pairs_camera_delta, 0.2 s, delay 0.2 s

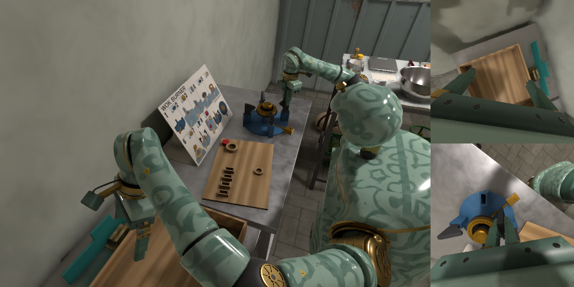R 328 -192 1217, 2 77 64, 38 59 -71, 10. L -185 192 565, -24 85 46, -56 -51 65, 110. Base. Camera 815, -3 -76 -65

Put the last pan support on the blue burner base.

R: position x=+22 y=-28 z=+49 rotation rx=+1.0 ry=+12.8 rz=+11.0 grip=-10 | L: position x=+0 y=+0 z=+0 | base forward=+0 left=+0 turn_left=+0.0
